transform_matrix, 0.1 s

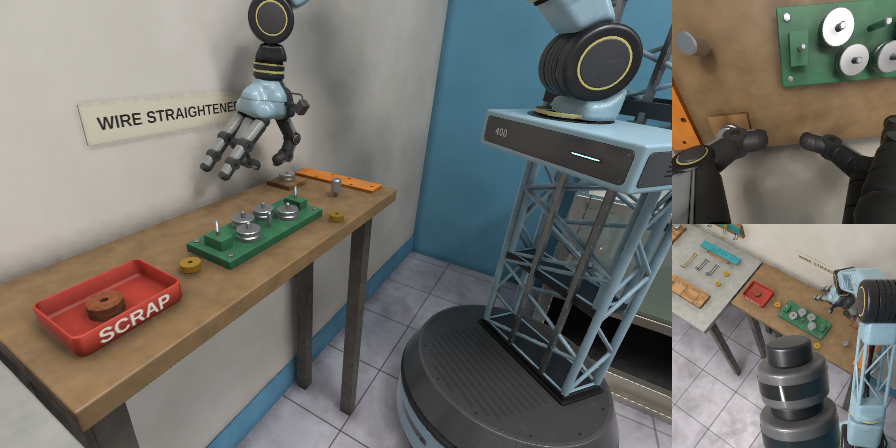R 676 -175 76, 6 -2 -100, 85 52 5, 38, tips 0 -32 158, 30 125 157, 0 29 160, -30 124 157. Camera 785 585 307, -31 -85 -43, -95 32 4
matrix: -0.522 0.850 0.065 0.676 0.851 0.524 -0.018 -0.175 -0.049 0.046 -0.998 0.076; gripper: 0.038; thumb: 0.000 -0.032 0.158; index: 0.030 0.125 0.157; middle: 0.000 0.029 0.160; ring: -0.030 0.124 0.157

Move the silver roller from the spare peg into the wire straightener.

matrix: -0.559 0.827 0.065 0.644 0.827 0.561 -0.024 -0.218 -0.056 0.040 -0.998 0.076; middle: 0.000 0.030 0.160
